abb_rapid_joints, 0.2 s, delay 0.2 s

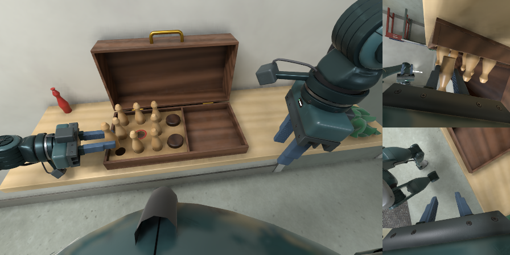R joints 75 63 -51 141 105 -106 7, 279 -213 1040, 2 8 -100, 95 -32 -1, 42. L joints 40 69 -64 105 155 -40 83, 435 168 936, 23 -94 -24, 97 24 0, 30. Torso joints 391. Base. Head -8 48. Camera 107 -11 1317, 66 -9 -74, -14 -99 0
T_ROB_R: MoveAbsJ [74.6,63.5,-51.5,141.5,105.3,-105.8,7.4], vmax, fine, tool0;
T_ROB_R: g_MoveTo 42.2;
T_ROB_L: MoveAbsJ [40.4,69.0,-63.6,104.8,155.0,-39.9,82.6], vmax, fine, tool0;
T_ROB_L: g_MoveTo 29.5;
Set_torso [390.6];
Set_base [0.0,0.0,0.0];
Set_head [-8.0,47.9];

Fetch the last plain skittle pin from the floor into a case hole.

T_ROB_R: MoveAbsJ [74.7,63.5,-51.4,141.4,105.4,-105.9,7.4], vmax, fine, tool0;
T_ROB_L: MoveAbsJ [37.1,66.9,-60.6,103.0,152.8,-40.5,82.8], vmax, fine, tool0;
T_ROB_L: g_MoveTo 23.1;
Set_head [-8.1,47.9];
